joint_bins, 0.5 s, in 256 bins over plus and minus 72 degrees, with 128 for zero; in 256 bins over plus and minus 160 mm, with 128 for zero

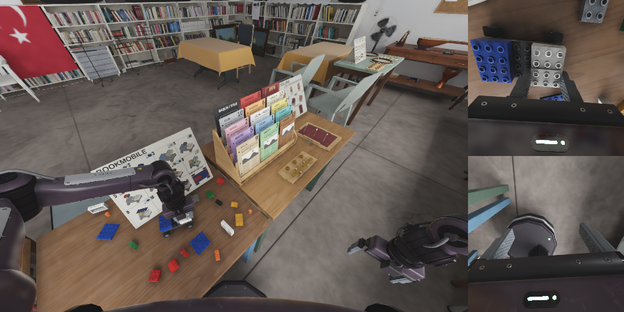R joints 64 109 -97 123 -59 -9 -39, 236 -451 104, 0 0 -100, -63 -77 0, 110. L joints 77 49 -106 103 -66 -14 -14, 411 210 52, -1 0 -100, 39 -92 0, 46. Torso joints 764. Base. Head 0 46. Camera 133 -2 717, 70 0 -72, 0 -100 0

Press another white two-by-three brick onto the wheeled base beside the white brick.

128 128 128 128 128 128 128 255 127 128 127 126 130 128 127 85 128 128 128 128 128 128
